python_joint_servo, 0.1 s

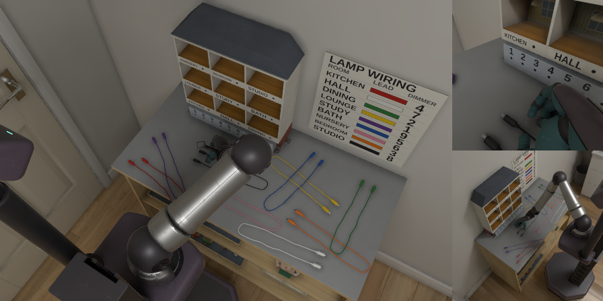R joints 25 64 30 106 -66 -16 45, 529 150 26, -16 47 -87, 95 31 -1, 15, tips 17 23 107, 18 65 108, 6 43 74, -10 41 66, -21 39 59. Torso joints 734. Base. Camera -88 -370 1327, 43 30 -85, 51 -86 -5
arm.servo_j([0.432, 1.119, 0.528, 1.843, -1.160, -0.279, 0.785])
arm.gripper.move(0.015)
arm.move_thumb(0.017, 0.023, 0.107)
arm.move_index(0.018, 0.065, 0.108)
arm.move_middle(0.006, 0.043, 0.074)
arm.move_ring(-0.010, 0.041, 0.066)
arm.move_little(-0.021, 0.039, 0.059)
torso.move(0.734)
base.move(0.000, 0.000, 0.000)

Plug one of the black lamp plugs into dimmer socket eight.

arm.servo_j([0.440, 1.129, 0.536, 1.834, -1.184, -0.275, 0.791])
arm.gripper.move(0.012)
arm.move_thumb(0.017, 0.027, 0.107)
arm.move_index(0.017, 0.064, 0.108)
arm.move_ring(-0.010, 0.040, 0.066)
